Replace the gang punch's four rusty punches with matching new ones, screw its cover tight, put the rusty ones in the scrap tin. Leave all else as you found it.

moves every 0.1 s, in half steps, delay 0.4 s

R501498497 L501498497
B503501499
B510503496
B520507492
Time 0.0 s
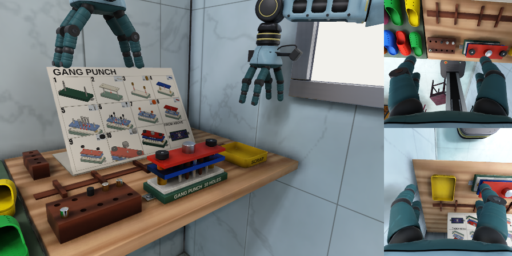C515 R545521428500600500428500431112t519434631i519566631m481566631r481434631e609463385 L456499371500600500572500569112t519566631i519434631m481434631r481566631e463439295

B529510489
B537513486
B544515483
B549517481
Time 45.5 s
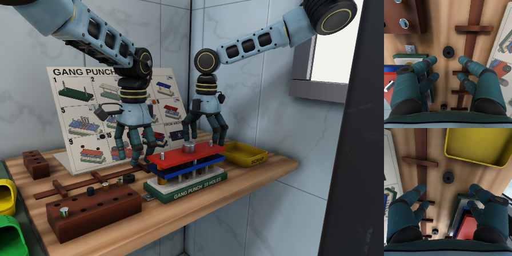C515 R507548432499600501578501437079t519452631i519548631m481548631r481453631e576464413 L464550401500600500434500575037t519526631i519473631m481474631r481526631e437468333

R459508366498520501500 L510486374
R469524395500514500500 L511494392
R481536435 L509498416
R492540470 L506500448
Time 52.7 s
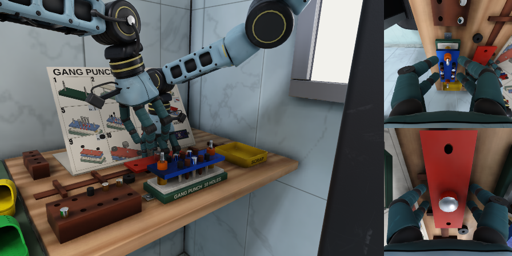C515 R475567426500600500566500425078t519453631i519547631m481547631r481453631e536477394 L476537381524595521434500575033t519525631i519475631m481475631r481525631e421472307

R521376492497502502500t500506500i500494500m500494500r500506500
R551388484492508510500t500512500i500488500m500488500r500512500e587514507
R586412473486516515500t500512500i500488500m500488500r500512500e618522491
R616446465483520522500t500512500i500488500m500488500r500512500
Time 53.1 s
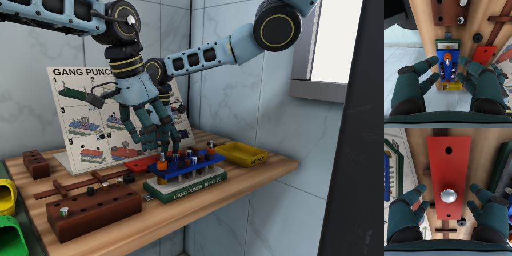C515 R475557426500600500566501425078t519453631i519547631m481547631r481453631e544479396 L476537381524595521434500575033t519525631i519475631m481475631r481525631e421472307

R633470457479524524500t500511500i500488500m500488500r500512500
R638486454480524526500t500505499i500492499m500492499r500508499
R633492457480524526500t500518495i500472492m500472492r500528492
R609494464484518521500t500505499i500493499m500493499r500507499
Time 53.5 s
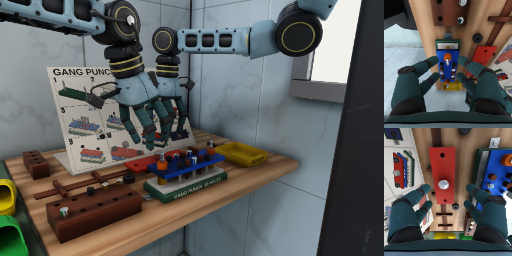C515 R484540424493600496561501421057t519464631i519537631m481537631r481463631e562482395 L476537381524595521434500575033t519525631i519475631m481475631r481525631e421472307

R580496474488514516500t500518495i500474491m500475491r500526491e591478458
R545498483t500493502i500510503m500510503r500490503
Rt500493502
hold
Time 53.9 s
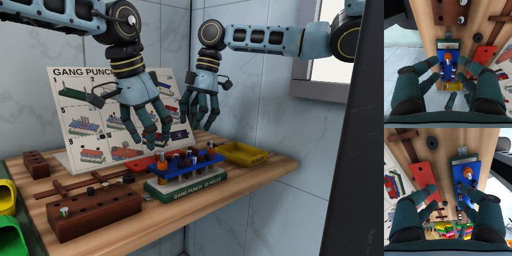C515 R505537417478597488550501414025t519478629i519519629m481519629r481481629e588480388 L476537381524595521434500575033t519525631i519475631m481475631r481525631e421472307

Rr500492502
hold
hold
R492500486500498500500t500504500i500496500m500496500r500505500 L504510500504500495500t500497499i500504499m500504499r500496499
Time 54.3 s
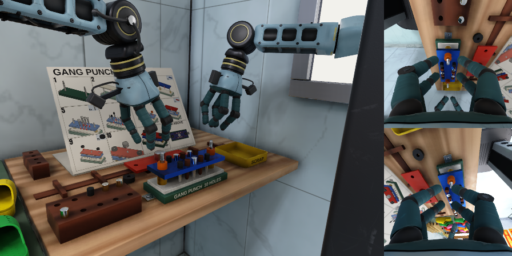C515 R513537414472595486546500411028t519476630i519521630m481521630r481479630e594479384 L476537381524595521434500575033t519525631i519475631m481475631r481525631e421471307

R480500470499492503500 L508526502508500490500t500489497i500515496m500515496r500485496
R458502444499486503500i500495500r500505500 L509558504511500487500t500495499i500506499m500506499r500493499
R439504420498478504500t500504500i500496500m500496500r500505500 L509586504512500488500t500489497i500516495m500516495r500483495
R426506402498474504500t500504500i500496500m500496500r500505500e452530486 L505590501t500505502i500493502m500493502r500506502
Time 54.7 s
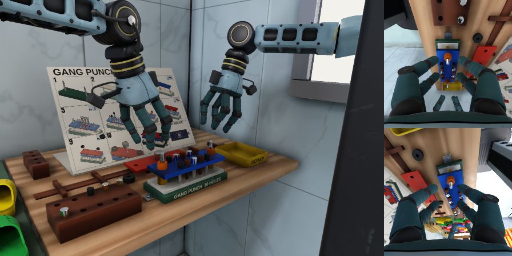C515 R512537414472595485546500411034t519475631i519525631m481525631r481475631e594479384 L476537381524595521434500575033t519524631i519476631m481476631r481525631e421472307

R421510396498472504500i500496500m500496500e445532481 L503576501r500508502
R428526405498476504500t500499500i500499500m500499500r500501500 L501554497
R440546421498480504500t500507498i500489496m500489496r500512496 L501538497
R464556450499486503500t500502500i500498500m500498500r500501500 L501524497m500498501
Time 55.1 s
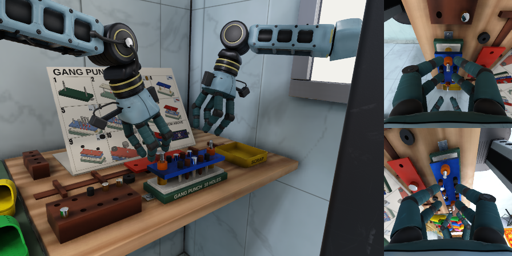C515 R504538403472594482555500417023t519480631i519520631m481520631r481481631e590482383 L478548382530592526434500575011t519515629i519488628m481488628r481512628e425475305

R482556473t500509497i500486495m500486495r500514494
R495548491t500498501i500503501m500503501r500497501
R500538500i500504502m500504502r500495502
R501524502t500496502m500507503 Lm500497502r500501502
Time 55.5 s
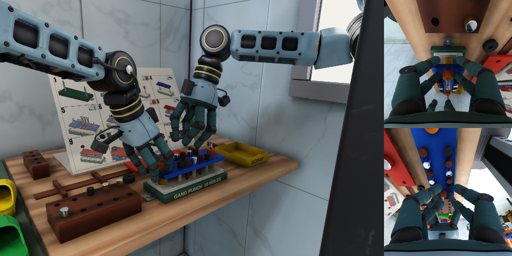C515 R494544389474594477565500424012t519485630i519513629m481514629r481488629e581486380 L478555382531591527434499575029t519522631i519478631m481479630r481521630e427477305

Lr500502502
L499514498
Lm500497502
Rt500504500i500495500m500496500r500505500 L499514498497500502500
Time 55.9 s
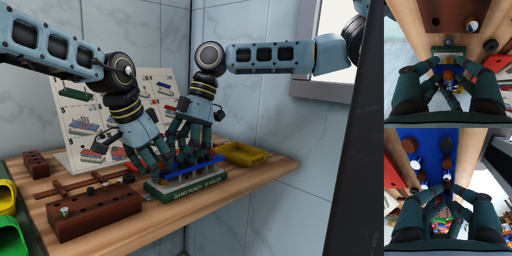C515 R493550388474594477566500425015t519484630i519515630m481515630r481486631e580487379 L478555382531591528434499575029t519522631i519477631m481479630r481522630e427477305

R500502500 Lr500503502
Rt500504500i500495500m500495500r500506500 Lm500496503
Rt500499500i500495500m500495500r500505500 Lm500496502r500504502
Rt500499500i500499500m500495500r500505500 Lm500496502
Ri500500499m500495500r500505500 Lr500505502
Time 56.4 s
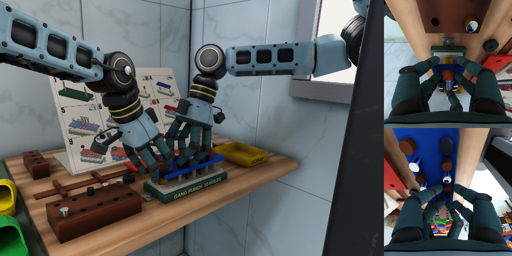C515 R493551388473594477566500425012t519486631i519514631m481514631r481487631e580487379 L478555382532591528434500575029t519522631i519477631m481478630r481521631e427477305

Rm500495500r500505500
Rm500495500 Lm500495502
Rt500509496i500483493m500487493r500514492 Lr500506502
Rt500519491i500469483m500473482r500528481
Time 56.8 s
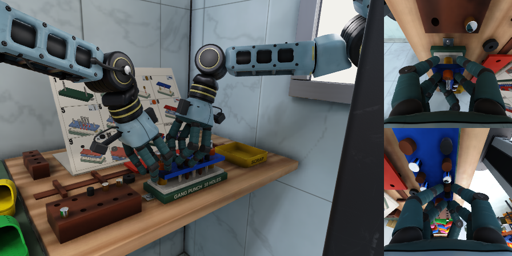C515 R493551388473594477566501425011t519485631i519513632m481509631r481492631e580487379 L478555382532591528434500575029t519522631i519477631m481478631r481521631e427477305

Rt500526485i500461472m500464470r500537469
Rt500522488i500465477m500468476r500533475 Lr500507502
Rt500524487i500462473m500466473r500535472 Lm500494502
Rt500523487r500535471
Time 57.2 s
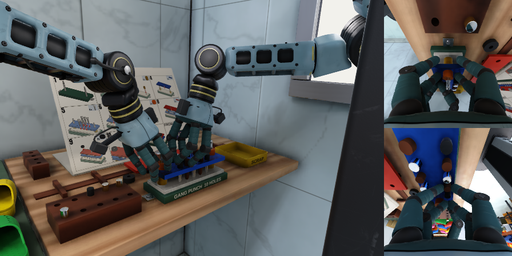C515 R493551388474594477566500425008t519487630i519511631m481506630r481495631e579487379 L478555382532591528434500575029t519522631i519477631m481478631r481521631e427477305

hold
Ri500462472 Lr500508501
Lm500493502
hold
Lr500508502
Lr500508502
Lm500492502
R499496503 Lr500509502
R501490502 Lm500491502
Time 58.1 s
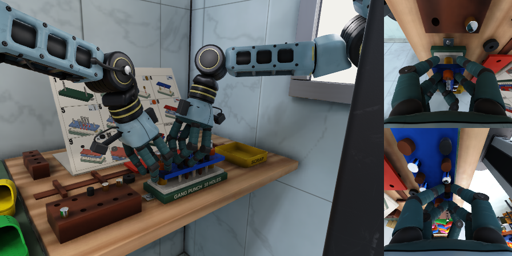C515 R493551388473594477566500425006t519488629i519511630m481505630r481496630e579487379 L478555382532591528434500575029t519522631i519477631m481479631r481522630e427477305

R501482502
R500476500 Lm500491503r500509503
R500468500
R500458500500500500500e504498500 Lm500491503
R501446502
R501438502
R508430509502502499500 L501508497
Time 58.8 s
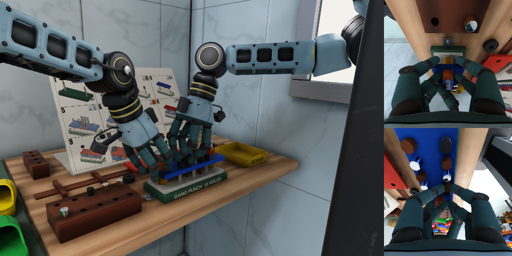C515 R493549388473594477566500425006t519488629i519511630m481505630r481496630e580486379 L478555382532591528434500576029t519522631i519477631m481478631r481522631e427477305

R518426522502504496500 L501496497m500490502r500510502
R535436544505508493500 L501474497
R555462570507514489500e529482522 L499444498
R570484589509518488500e535478521 L483424494t500494499i500504500m500507499r500493499
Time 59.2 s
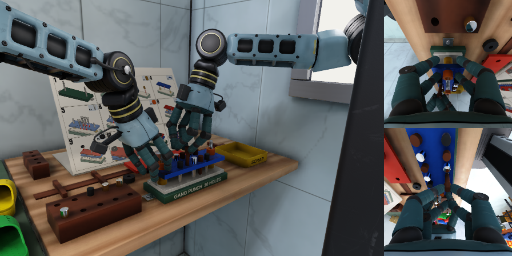C515 R493540388473594477566501425006t519488629i519511630m481505630r481496630e581486380 L478555382532591528434500575029t519522631i519477631m481478631r481522631e427477305

R579498600510520485500e537476520 L452426486496500505500
R583500602512520484500 L428460480495500507500t500495500i500504500m500510498r500490498
R582502605510522482500 L421508479492500507500i500504501m500509499r500491499
R582504605510522482500 L434544483494500506500t500494498i500510497m500513496r500487496
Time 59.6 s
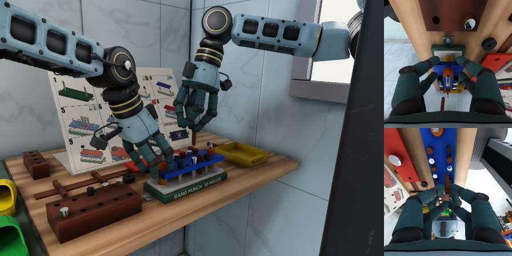C515 R499531397476595481561500421006t519488629i519511630m481505630r481496630e586483384 L478550382531591527434500575029t519522631i519477631m481470633r481531633e424475304

R580502606510522482500t500520490i500464475m500469476r500532475e521474525 L461556488t499500500i500502500m500504500r500496500
R582502605510520482500t500518492i500467479m500472480r500529479e517478525 L484544493t500501500r500499500
R582502605510520482500t500515493i500471482m500475483r500526482e511478526 L495524496
R581508603510520482500t500518491i500468479m500472480r500529479e506480526
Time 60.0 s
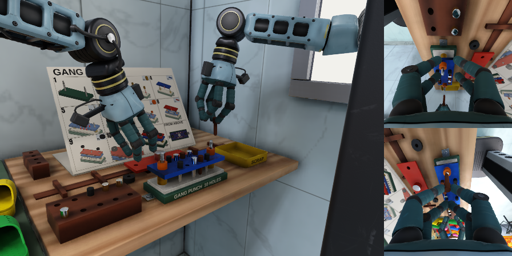C515 R512531414482598489552500415006t519488629i519511630m481505630r481496630e592478388 L467545380528593524434500575018t519517631i519482631m481481631r481519631e419471301

R577520601509520483500t500521489i500465475m500469476r500532475e497484527 Lm500499500
R567544586507518484500t500524487i500462471m500466472r500535471
R549574564505514488500i500462472m500466473
R531586537
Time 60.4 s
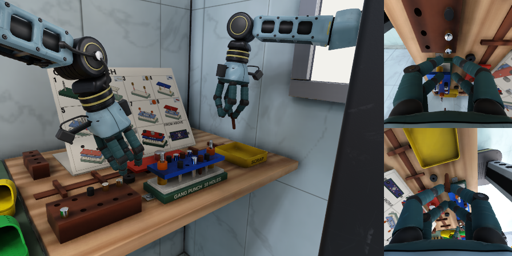C515 R526532432491599496541500409007t519487630i519510630m481505630r481496630e595474392 L464551379527594523434500575016t519516631i519484631m481484631r481516631e420472301

R515578517504504495500
R504556502
hold
hold
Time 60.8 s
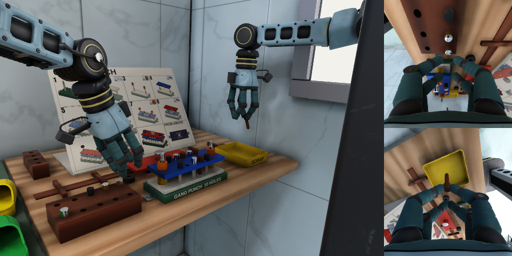C515 R536540446498600499532499405006t519488630i519510630m481505630r481496630e592474395 L464551379527594523434500575017t519517631i519484631m481483631r481516631e420472301

R501502497t500521489i500465475m500469476r500532475
R501500497t500516493i500472483m500476484r500525483
Rt500510497i500480490m500484491r500517490
R501500497t500508497i500481491m500485492r500516491 L501500497
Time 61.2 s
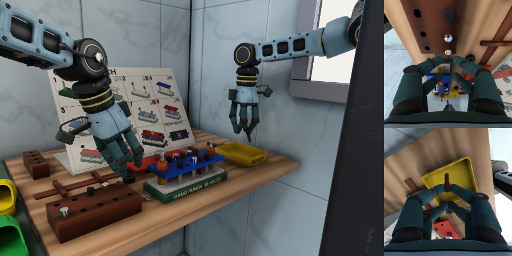C515 R537549447500600500531500405006t519488630i519510630m481505630r481496630e590475394 L464551379527594523434500575017t519517631i519484631m481483631r481516631e420472301

R501514497t500508497i500483492m500487493r500514492 L501508497
R501530497i501485493m500488494r500513493 L501516497
R501546497t500508497i501486493r500512493 L501524497
R501556497i501487494m500489495r500512494 L502526499
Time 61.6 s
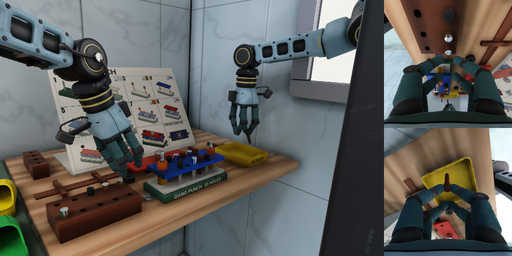C515 R537549447500600500531500405007t519486630i519510630m481506630r481495630e590475394 L464551379527594523434500575017t519517631i519484631m481483631r481516631e420472301

R490552494t500509497i501485493m500487494r500514493 L502526499
R481542491t500511496i501482491m500485492r500516491 L499522498
R472532488t500512495i501480490m500482490r500518490 L499514498
R474528487t500510496i500484492m500486492r500515492 Lt500496500i500504500m500505500r500495500
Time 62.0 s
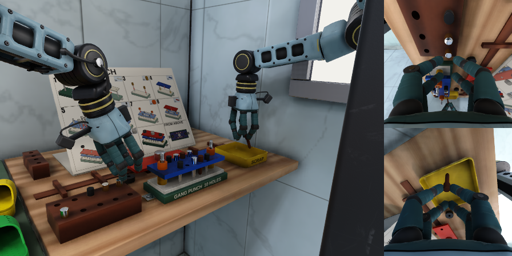C515 R537556447500600500531500405008t519486630i519510630m481506630r481495630e588477394 L464555379527594523434500575017t519517631i519484631m481483631r481516631e421473301

R481520491t500503499i500495498m500495498r500505498 Lt500498500
R490512494t500499500i500501500m500501500r500499500 L501500497t500501500m500505500
Rt500497500i500504500m500503500r500497500 Li500504500m500505500r500495500
Rt500496500m500504500r500496500 Li500505500m500505500r500495500
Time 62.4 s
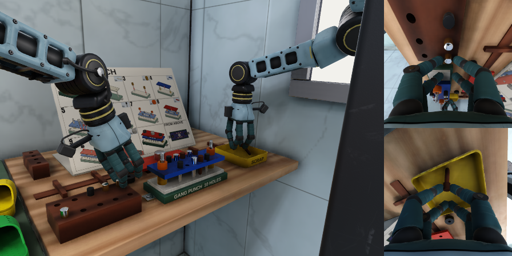C515 R534562446500600500531500405007t519486630i519509630m481506630r481495630e583479394 L464557379527594523434500575016t519517631i519484631m481484631r481515631e422474302

Lm500505500r500495500
Rt500499500i500503500m500506500r500492500 Li500505500m500505500r500495500
Rt500502500m500506500 Lt500497499i500505498m500505498r500496498
Rr500494500 Lt500490496i500514493m500513493r500487493
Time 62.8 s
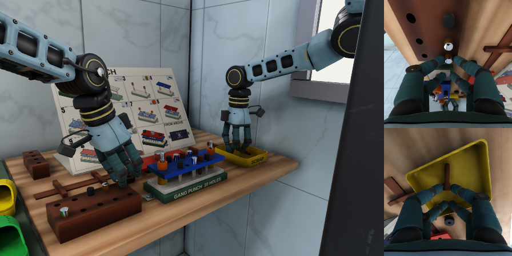C515 R533564445500600500531500405013t519483631i519513630m481509630r481492631e581480394 L464557379527594523434500575013t519517631i519488631m481490631r481509631e422474302

Ri500502501m500503501 Lt500485494i500522488m500521487r500479487
Lt500485493i500524486m500522486r500478486
Rr500499500
Lm500522487r500478487
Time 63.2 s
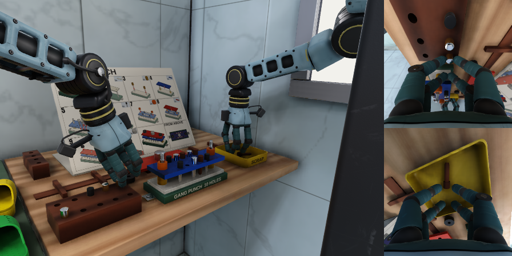C515 R533564445500600500531500405016t519483631i519515630m481515630r481486631e581480394 L464557379527594523434500575009t519516630i519490631m481494631r481506631e422474302

L499492498t500486495i500523487
L499480498
R501490497 L500464500t500489496i500520489m500518489r500482489e484484500
R501474497 L499452498t500494498i500513494m500511494r500489494
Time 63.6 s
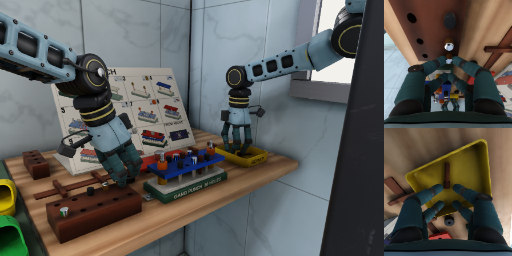C515 R533564445500600500531500405017t519484631i519517631m481516631r481484631e581480394 L464558379527594523434500575007t519514629i519491630m481495630r481505630e422474302

R501452497 L501440497i500512495m500510495r500490495
R499430498e524490502 L501432497t500492497i500514493m500513493r500487493
R498408492498500501500e532488502 L505420501t500490496i500517492m500515492r500485492
R492388482498500504500e537484499 L514402504t500488495i500519490m500518490r500482490
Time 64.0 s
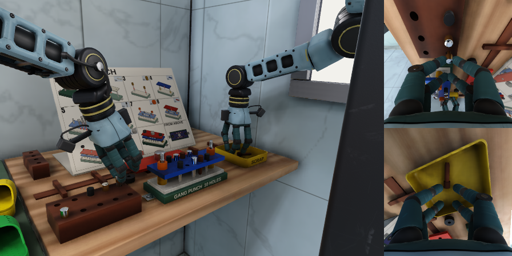C515 R533563445500600500531500405017t519484631i519517631m481516631r481484631e582479394 L464553379526594523434500575008t519515630i519491630m481495630r481505630e420472301

R477392458496500509500 L538404513t500487495i500521489m500520489r500480489
R459416426495500515500 L571426526t500486494i500524487m500522487r500478487
R446446400493500520500 L599456539
R437470384491500524500 L615480546i500523487
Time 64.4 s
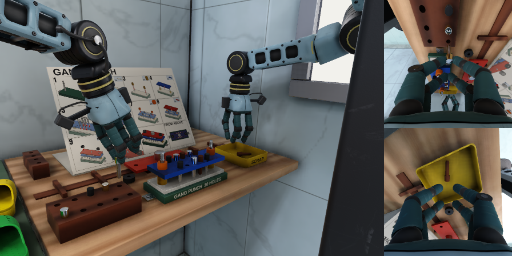C515 R532549445499600500531501405017t519484631i519517631m481516631r481484631e588477394 L464541379526594524434500575008t519515630i519491630m481494630r481505630e417469300

R441484391490500522500 L622492549
R451490413492500518500e504518463 L623500548t500487495i500521489m500520489r500481489
R467494440494500513500e500514472 L609514543t500486494i500523487m500522487r500479487
L583536530
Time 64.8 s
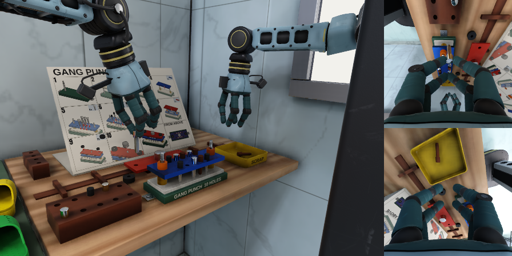C515 R524538431490599498531501405017t519484631i519517631m481516631r481484631e593477389 L477531385526594523434500575007t519515630i519491630m481495630r481505630e421470309

L552550518
L525554506
L507542500
L501526497
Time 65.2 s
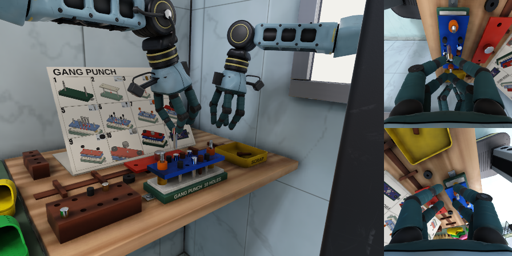C515 R518537420482598494531500405017t519484631i519517631m481516631r481484631e594479384 L496533392526594523434500575007t519515630i519491630m481495630r481505630e433475320

R498498497
Lt500491497i500516492m500515492r500485492
Lt500495499i500510496m500509496r500491496
hold
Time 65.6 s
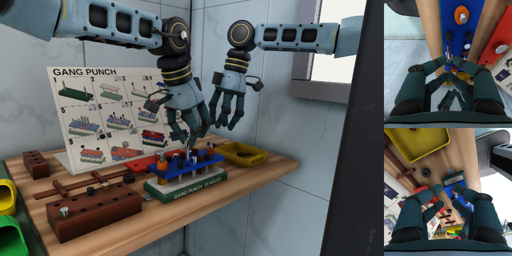C515 R518537419481598494531500405017t519484631i519517631m481516631r481484631e594479384 L499541394527594523434500575007t519515630i519491630m481495630r481505630e437477322

Lt500494498
L500504496
L500510496
L501514495
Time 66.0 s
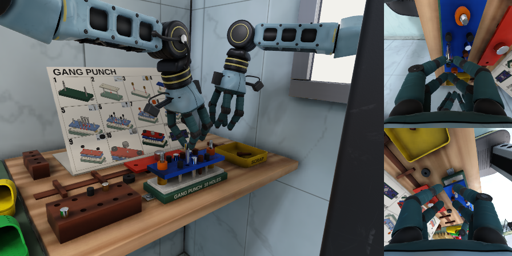C515 R517537419481598494531500405017t519484631i519517631m481516631r481484631e594479384 L499541394527594523434500575009t519516631i519491631m481494630r481505630e438477321

L500514496
L500510496
hold
hold
